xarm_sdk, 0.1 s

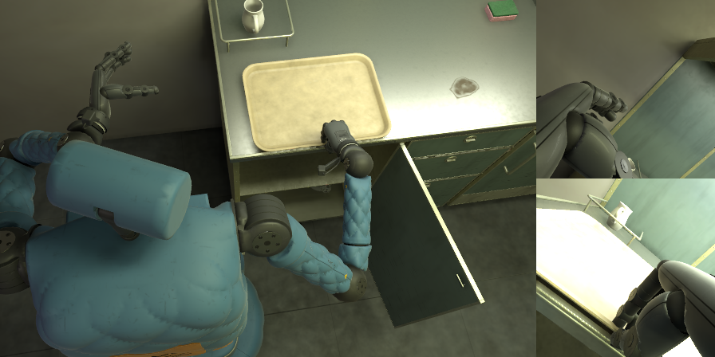R 371 -501 946, 30 2 -95, 95 5 30, 0, tips 16 30 123, 23 44 122, 6 45 120, -13 48 121. L 414 -30 1304, 43 -89 -12, -90 -42 -10, 96, tips 17 13 122, 29 -106 124, 6 -107 125, -18 -107 121. Camera -224 -177 2125, 38 -10 -92, -15 -99 5
right.set_servo_cartesian([370.9, -500.6, 946.4, 162.4, -0.2, 93.3])
right.set_gripper_position(0)
right.move_thumb(16.2, 29.7, 122.9)
right.move_index(23.3, 44.4, 122.4)
right.move_middle(5.6, 45.3, 120.1)
right.move_ring(-12.6, 47.9, 121.0)
left.set_servo_cartesian([413.9, -30.2, 1303.7, -141.0, -80.9, -103.4])
left.set_gripper_position(850)
left.move_thumb(16.8, 12.6, 122.0)
left.move_index(29.1, -105.9, 123.5)
left.move_middle(5.6, -106.9, 124.6)
left.move_ring(-18.0, -107.0, 121.0)

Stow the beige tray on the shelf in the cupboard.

right.set_servo_cartesian([368.4, -500.3, 954.7, 159.5, 0.1, 93.9])
right.move_thumb(21.5, 67.6, 105.2)
right.move_index(22.3, 27.5, 113.6)
right.move_middle(5.6, 42.0, 118.8)
right.move_ring(-13.2, 47.9, 121.4)
left.set_servo_cartesian([416.3, -29.8, 1302.9, -140.8, -80.9, -103.5])
